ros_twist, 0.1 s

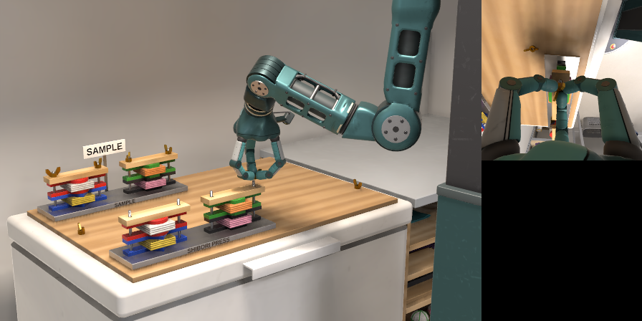R 374 115 118, 4 2 -100, -85 53 -2, 9, tips 0 -16 137, 9 5 136, -10 6 137. Base. Camera -779 1239 618, 70 -66 -27, -69 -73 -1

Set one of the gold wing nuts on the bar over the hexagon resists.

twist: {linear: {x: -0.005, y: 0.002, z: -0.024}, angular: {x: 0.00, y: 0.00, z: 0.00}}
gripper: {position: 0.000}
thumb: {thumb_x: 0.000, thumb_y: 0.000, thumb_z: 0.000}
index: {index_x: 0.000, index_y: 0.000, index_z: 0.000}
middle: {middle_x: 0.000, middle_y: 0.000, middle_z: 0.000}
cmd_vel: {linear: {x: 0.000, y: 0.000}, angular: {z: 0.00}}
